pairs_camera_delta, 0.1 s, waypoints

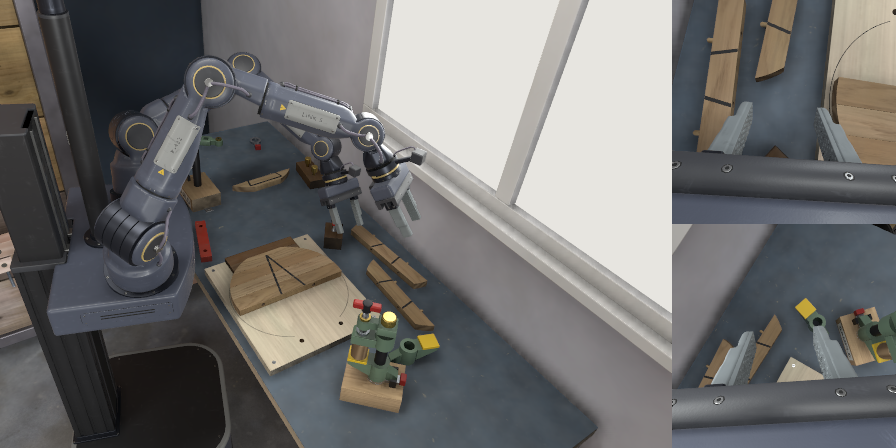R 160 -3 1149, 45 82 36, -39 54 -74, 55. L 38 3 1476, 29 95 14, -79 32 -52, 59. Base. Camera 1020, 9 -78 -61

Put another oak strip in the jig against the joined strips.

R: rotation rx=-0.1 ry=-0.1 rz=-0.2 | L: position x=+48 y=+25 z=+7 rotation rx=+0.9 ry=-1.3 rz=+0.1 | base forward=+0 left=+0 turn_left=+0.0
